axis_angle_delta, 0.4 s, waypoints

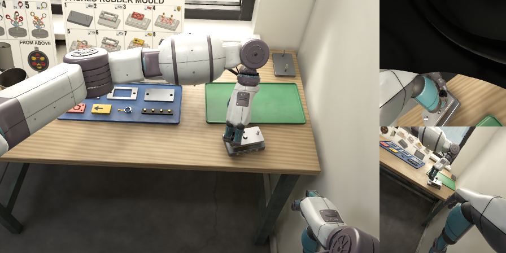R 739 199 175, 0 0 -100, 14 99 0, 119, tips 21 -14 152, 30 130 154, 6 130 155. L 640 560 68, 0 0 -100, 19 98 0, 15, tips 21 -40 153, 34 -76 154, 8 -76 154. Base. Camera 475 -55 916, 3 61 -79, 100 -4 1

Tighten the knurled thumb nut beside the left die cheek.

right position: -0.1 0.0 0.0; rotation: 0.98 -0.15 0.11 0.1; thumb: 0.0 0.0 0.0; index: 0.0 0.0 0.0; middle: 0.0 0.0 0.0
left position: 0.0 -0.1 0.1; rotation: 0.07 0.12 -0.99 8.6; gripper: 1.9; thumb: 0.1 0.1 -0.1; index: 0.0 -0.2 0.0; middle: 0.0 -0.3 0.0
base: 0.0 0.0 0.0
